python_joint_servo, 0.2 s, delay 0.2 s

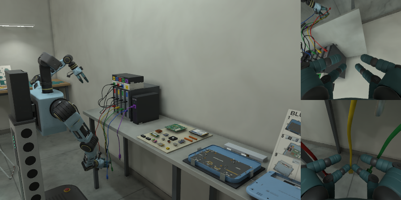R joints 33 -2 -120 45 -48 -58 -132, 448 46 405, 88 32 -34, 34 -94 0, 36, tips 19 -26 111, 19 26 111, -19 9 129, -19 -8 128. L joints 153 80 -111 110 108 -93 -76, 434 337 1015, 50 -18 -85, 34 94 0, 37, tips 19 27 111, 19 -26 111, -19 -18 131, -19 19 131. Torso joints 472. Base. Camera -317 -1495 1324, 60 77 -24, 79 -62 -1
right.servo_j([0.582, -0.034, -2.092, 0.788, -0.834, -1.005, -2.311])
right.gripper.move(0.036)
right.move_thumb(0.019, -0.026, 0.111)
right.move_index(0.019, 0.026, 0.111)
right.move_middle(-0.019, 0.009, 0.129)
right.move_ring(-0.019, -0.008, 0.128)
left.servo_j([2.675, 1.396, -1.939, 1.927, 1.889, -1.630, -1.330])
left.gripper.move(0.037)
left.move_thumb(0.019, 0.027, 0.111)
left.move_index(0.019, -0.026, 0.111)
left.move_middle(-0.019, -0.018, 0.131)
left.move_ring(-0.019, 0.019, 0.131)
torso.move(0.472)
base.move(0.000, 0.000, 0.000)

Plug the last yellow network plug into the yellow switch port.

right.servo_j([0.549, -0.093, -2.088, 0.724, -0.834, -1.003, -2.318])
right.move_index(0.019, 0.027, 0.111)
right.move_middle(-0.019, -0.010, 0.118)
right.move_ring(-0.019, 0.010, 0.118)
left.move_index(0.019, -0.027, 0.111)
left.move_middle(-0.019, -0.019, 0.130)
left.move_ring(-0.019, 0.019, 0.130)
